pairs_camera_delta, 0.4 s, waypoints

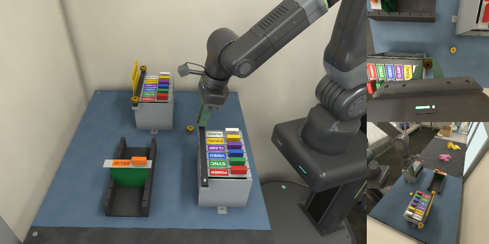R 54 -9 791, -21 76 62, -10 -65 76, 22. Camera 650, 1 -77 -64

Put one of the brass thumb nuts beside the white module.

position x=+1 y=+1 z=+0 rotation rx=-0.2 ry=+31.3 rz=+26.9 grip=-22
